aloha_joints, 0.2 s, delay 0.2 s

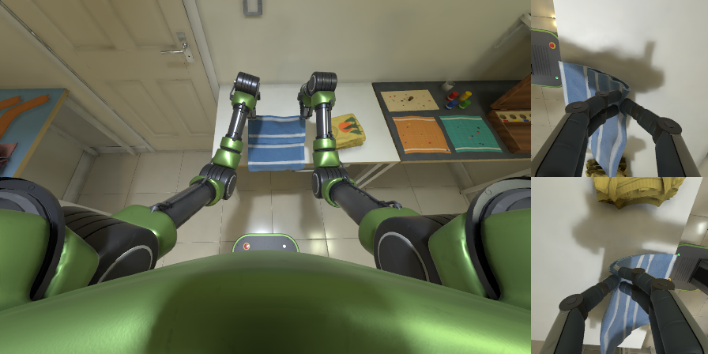R joints -2 31 84 8 -76 169, 706 -181 947, 0 0 -100, -97 -25 0, 0, tips 0 -10 145, 12 7 147, -12 5 147. L joints -16 34 80 -12 -75 -163, 701 62 946, 0 0 -100, 100 2 0, 0, tips 0 11 145, 12 -5 146, -12 -7 146. Torso joints 619. Base. Head 0 66. Camera 95 -1 1602, 40 0 -91, 0 -100 0
[-0.285, 0.587, 1.391, -0.205, -1.303, -2.849, 0.00, 0.000, 0.011, 0.145, 0.012, -0.005, 0.146, -0.012, -0.007, 0.146, -0.041, 0.549, 1.461, 0.136, -1.321, 2.948, 0.00, 0.000, -0.010, 0.145, 0.012, 0.007, 0.147, -0.012, 0.005, 0.147, 0.619, 0.000, 0.000, 0.000, -0.001, 1.152]

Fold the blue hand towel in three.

[-0.277, 0.632, 1.308, -0.202, -1.263, -2.849, 0.00, 0.000, -0.016, 0.130, 0.012, 0.016, 0.135, -0.012, 0.014, 0.135, -0.041, 0.595, 1.376, 0.138, -1.279, 2.943, 0.00, 0.000, 0.019, 0.129, 0.012, -0.015, 0.135, -0.012, -0.017, 0.135, 0.619, 0.000, 0.000, 0.000, -0.001, 1.152]
